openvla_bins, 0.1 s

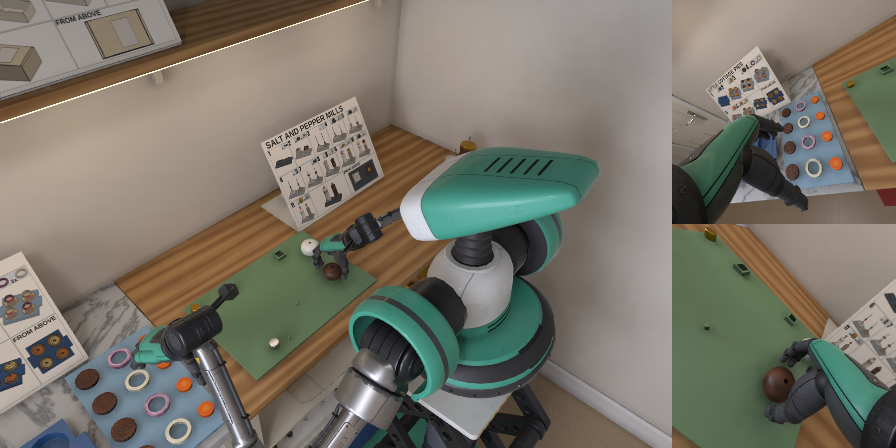R -12 128 1391, 1 75 66, -83 -36 42, 69, tips 15 5 124, 24 88 125, 6 89 125, -10 41 66, -21 40 59. L -297 265 915, 0 76 66, 88 31 -36, 96, tips 15 12 123, 21 -106 124, 4 -106 125, -13 -107 122, -28 -104 102. Base. Camera 1037, 0 -76 -65

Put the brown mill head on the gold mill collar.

128 129 129 128 128 128 183 128 128 128 128 128 128 128 128 128 128 128 128 128 128 128 128 128 128 128 128 128 255 128 128 128 128 128 128 128 128 128 128 128 128 128 128 128 128 128 128
